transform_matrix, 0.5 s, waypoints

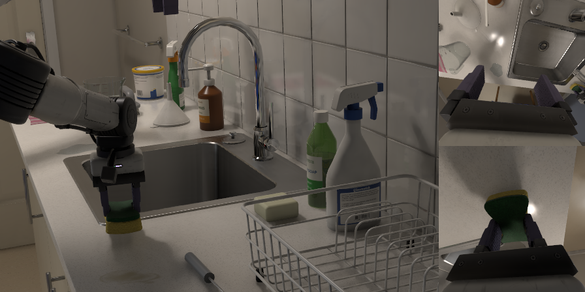R 301 -365 970, 0 0 -100, -99 15 0, 45. L 583 250 1276, 0 0 -100, 0 -100 0, 94. Base. Camera 62 -1651 1432, 31 91 -27, 94 -34 -6
right matrix: -0.155 -0.988 0.001 0.301 -0.988 0.155 0.003 -0.365 -0.003 -0.001 -1.000 0.970; gripper: 0.045
left matrix: 1.000 0.001 -0.001 0.583 0.001 -1.000 -0.001 0.250 -0.001 0.001 -1.000 1.276; gripper: 0.094
base: 0.000 0.000 0.000

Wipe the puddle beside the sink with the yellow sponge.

right matrix: -0.103 -0.995 0.002 0.323 -0.995 0.103 0.001 -0.248 -0.001 -0.002 -1.000 0.987; gripper: 0.044
left matrix: 1.000 0.001 0.000 0.584 0.001 -1.000 0.000 0.251 0.000 0.000 -1.000 1.276
